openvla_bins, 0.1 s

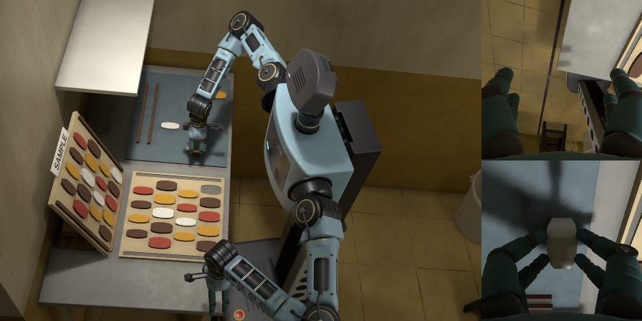R -164 -56 1958, -11 58 81, -2 81 -58, 33, tips 19 -24 131, 19 25 131, -19 24 131, -19 -24 131. L -76 374 1526, -12 58 81, -20 -81 55, 112, tips 19 66 131, 19 -66 131, -19 -66 131, -19 66 131. Base. Camera 1628, 11 -58 -81

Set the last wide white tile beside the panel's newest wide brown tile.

134 143 119 128 128 128 41 128 128 128 128 128 128 128 128 128 128 128 128 128 128 128 128 128 128 255 128 128 128 128 128 128 128 128 128 128 128 128 128 128 128
